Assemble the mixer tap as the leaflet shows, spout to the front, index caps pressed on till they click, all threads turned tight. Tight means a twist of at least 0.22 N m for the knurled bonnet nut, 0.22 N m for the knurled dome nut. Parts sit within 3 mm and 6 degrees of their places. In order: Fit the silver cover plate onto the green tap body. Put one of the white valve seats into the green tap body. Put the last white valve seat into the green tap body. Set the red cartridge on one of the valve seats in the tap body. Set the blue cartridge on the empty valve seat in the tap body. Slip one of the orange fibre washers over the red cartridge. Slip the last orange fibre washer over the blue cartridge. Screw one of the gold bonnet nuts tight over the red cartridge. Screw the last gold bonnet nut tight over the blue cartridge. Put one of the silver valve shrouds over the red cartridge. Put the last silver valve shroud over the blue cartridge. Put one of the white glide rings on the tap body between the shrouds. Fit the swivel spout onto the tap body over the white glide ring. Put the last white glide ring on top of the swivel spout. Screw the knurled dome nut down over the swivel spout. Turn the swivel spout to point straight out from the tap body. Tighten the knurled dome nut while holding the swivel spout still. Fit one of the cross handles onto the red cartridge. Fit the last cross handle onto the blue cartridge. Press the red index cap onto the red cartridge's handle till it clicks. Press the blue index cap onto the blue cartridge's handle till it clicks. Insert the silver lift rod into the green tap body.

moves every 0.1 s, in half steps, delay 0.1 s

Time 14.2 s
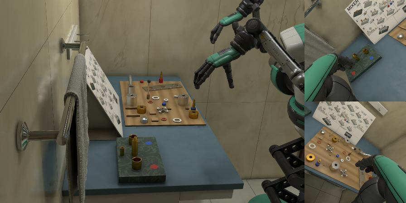C524 R589588635499600499400499499096t515488623i521606624m504606625r487607622l472604602e647595692 L557600519501600500600499501096t515512623i521394624m504394625r487393622l472396602e626595461

hold
R503494501 L503492501
R504480500501500502500e488492499 L504478500e489500505
R506462499e485480496 L506460499501500502500e487494511
R506448499e486468494 L506446499e489482514
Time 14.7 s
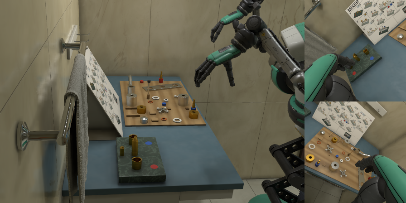C524 R589585635498600499400498499096t515488623i521606624m504606625r487607622l472604602e646594692 L557596519500600500600500501096t515512623i521394624m504394625r487393622l472396602e625595462

R507450501e488468493 L504450500498500501500e490478516
R502452499e493464495 L501452502e496472515
R500456500e500462496 L500458500e502470513
R500462500501500502500e504466498 L500464500e503472510
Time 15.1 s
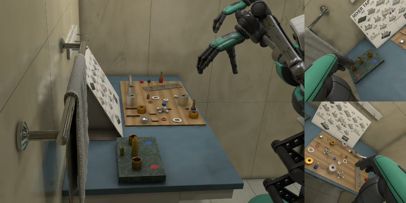C524 R590575635498600499400498499096t515488623i521606624m504606625r487607622l472604602e644587690 L558586519499600500600501501096t515512623i521394624m504394625r487393622l472396602e624590465

R500464500e504466498 L500466500e504472509
R500460500500500500500e505462497 L498460501e505466511
R500460500e503462496 L500460500e505466511
R497460499e500462496 L500462500e502470513
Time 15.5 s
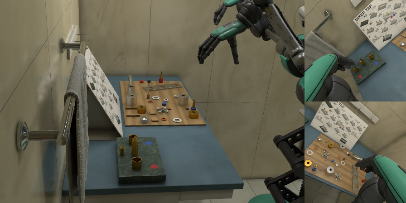C524 R591566635498600499400498499096t515488623i521606624m504606625r487607622l472604602e644579690 L558577519499600500600501501096t515512623i521394624m504394625r487393622l472396602e624584467

R497458499e499460494 L497460499e501468515
R497460499e502462495 L496464500e501470515
R496472500499500498500e503468496 L496472500499500498500e501478515
R496486500e499482498 L496486500e496494515
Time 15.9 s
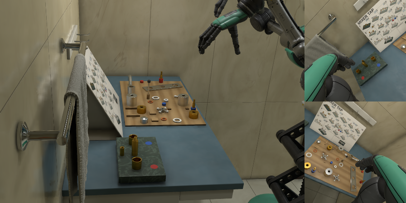C524 R590558635498600499400498499096t515488623i521606624m504606625r487607622l472604602e644571688 L558569519499600500600501501096t515512623i521394624m504394625r487393622l472396602e625577470

R496496500e496496497 L496498500e494506512
R497502499502500499500 L498506501
hold
L502496499502500499500
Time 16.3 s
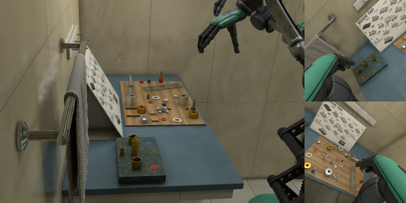C524 R589557635500600499400500499096t515488623i521606624m504606625r487607622l472604602e644569688 L557569519500600499600500501096t515512623i521394624m504394625r487393622l472396602e624577472

R503496501
L503496501500500500500 B501500501
B504502505
B510504512
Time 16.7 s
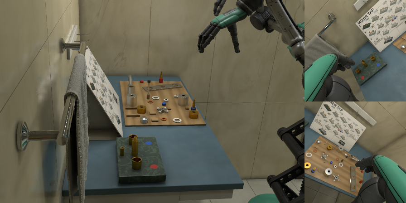C524 R589557634499600499400499499096t515488623i521606624m504606625r487607622l472604602e643569688 L557569518501600500600499501096t515512623i521394624m504394625r487393622l472396602e624577472

B516506519
B522508525
B526510530
B530512535
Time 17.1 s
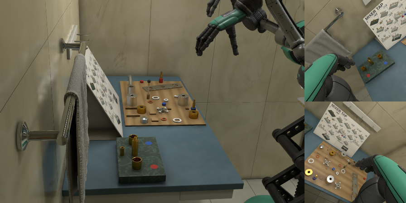C524 R578557625499600499400499493096t515488623i521606624m504606625r487607622l472604602e632569683 L553569507501600500600499507096t515512623i521394624m504394625r487393622l472396602e623577466

B534513540
L501498497 B537514543
B538515545
B539516546
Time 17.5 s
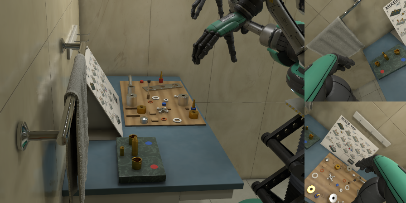C524 R558557605499600499402499481096t515488623i521606624m504606625r487607622l472604602e606569669 L547569485501600500598499518096t515512623i521394624m504394625r487393622l472396602e621577453

B539516547
B539515546
B537515544
B534514540
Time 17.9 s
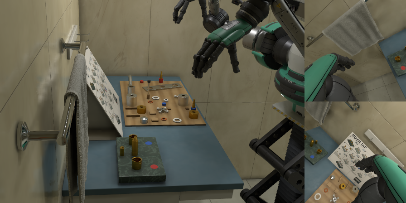C524 R539557579500600499405499468096t515488623i521606624m504606625r487607622l472604602e578569649 L544569458501600500595499531096t515512623i521394624m504394625r487393622l472396602e622577437

B531512536
B527510532
B522508526
B517506520
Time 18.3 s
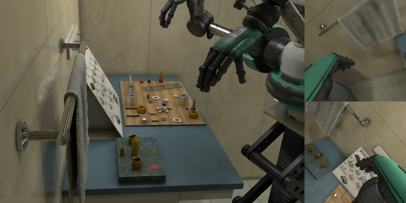C524 R527557557500600499409500459096t515488623i521606624m504606625r487607622l472604602e557569630 L544569438501600500591499541096t515512623i521394624m504394625r487393622l472396602e624577424

B512504513
B506502506
hold
hold
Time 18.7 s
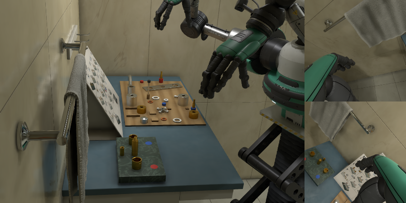C524 R523557550500600500410500456096t515488623i521606624m504606625r487607622l472604602e550569622 L544569432501600500590499544096t515512623i521394624m504394625r487393622l472396602e625577419

hold
hold
hold
hold
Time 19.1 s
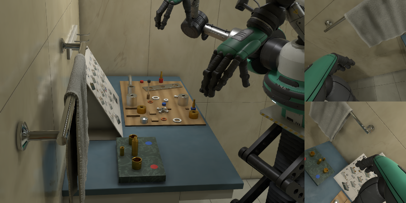C524 R523557551500600499410499456096t515488623i521606624m504606625r487607622l472604602e550569622 L545569432501600500590499544096t515512623i521394624m504394625r487393622l472396602e625577419

Ri498500500m500487500r500495501
Ri496500500m500461491r500472499l501485506
Ri495500500m501444468r501440477l505454502
Rm502455454r502443452l507438477
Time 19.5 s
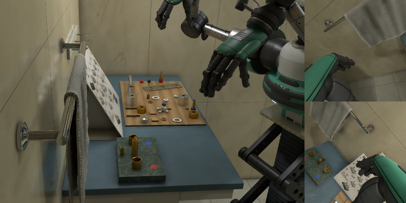C524 R524557551500600499410499456088t515488623i518605624m504577620r487586622l473594607e550569622 L545569432501600500590499544096t515512623i521394624m504394625r487393622l472396602e625577419

Ri498500500m502479461r505469448l506455454
Rr502494470l504484459
Rr500500493l500499480
Rr500500498l501500497
